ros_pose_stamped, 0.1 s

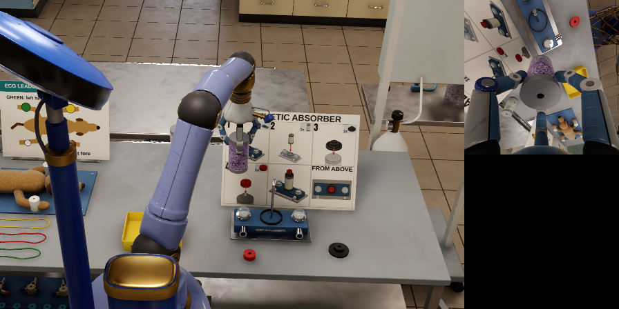R 510 -188 282, 0 -1 -100, -54 84 0, 49, tips 0 -35 146, 28 16 146, -27 15 146. Base. Camera -1065 -146 1391, 81 -1 -59, 1 -100 3
pose: {position: {x: 0.5098, y: -0.1882, z: 0.2819}, orientation: {x: 0.282, y: -0.959, z: 0.002, w: 0.002}}
gripper: {position: 0.0491}
thumb: {thumb_x: 0.0000, thumb_y: -0.0349, thumb_z: 0.1457}
index: {index_x: 0.0278, index_y: 0.0157, index_z: 0.1459}
middle: {middle_x: -0.0270, middle_y: 0.0150, middle_z: 0.1461}
base: {forward: 0.0000, left: 0.0000, turn_left: 0.000}

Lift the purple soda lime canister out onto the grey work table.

pose: {position: {x: 0.5248, y: -0.1445, z: 0.2542}, orientation: {x: 0.319, y: -0.948, z: -0.001, w: 0.001}}
gripper: {position: 0.0343}
thumb: {thumb_x: 0.0000, thumb_y: -0.0161, thumb_z: 0.1393}
index: {index_x: 0.0005, index_y: 0.0006, index_z: 0.1327}
middle: {middle_x: 0.0000, middle_y: 0.0003, middle_z: 0.1327}
base: {forward: 0.0001, left: 0.0000, turn_left: 0.000}
